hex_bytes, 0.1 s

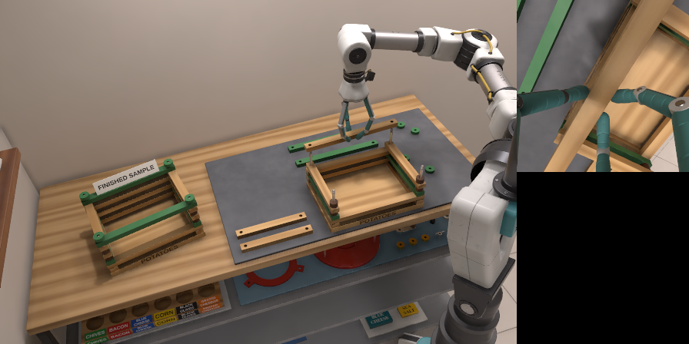R 187 952 1201, 0 100 0, 26 0 -97, 26, tips 0 -24 200, 13 9 200, -16 10 199. Base. Camera 1144, -7 66 74, 99 11 0

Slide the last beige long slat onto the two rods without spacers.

804802820800800800EF2800800800800800800800800800800800800
